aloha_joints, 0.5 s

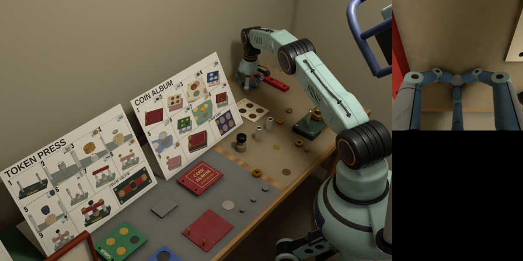R joints 63 65 43 9 67 -89, 289 -620 -1, 0 -1 -100, 92 39 0, 21, tips 0 -19 132, 16 9 132, -15 9 132. Torso joints 230. Base. Camera 343 1015 1132, 8 -76 -65, -99 -10 0
[1.094, 1.138, 0.748, 0.163, 1.176, -1.554, 0.15, 0.000, -0.019, 0.132, 0.016, 0.009, 0.132, -0.015, 0.009, 0.132, 0.230, 0.000, 0.000, 0.000]

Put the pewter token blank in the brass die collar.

[1.119, 0.984, 0.941, 0.167, 1.142, -1.585, 0.04, 0.000, -0.016, 0.130, 0.011, 0.006, 0.129, -0.010, 0.006, 0.129, 0.230, 0.000, 0.000, 0.000]
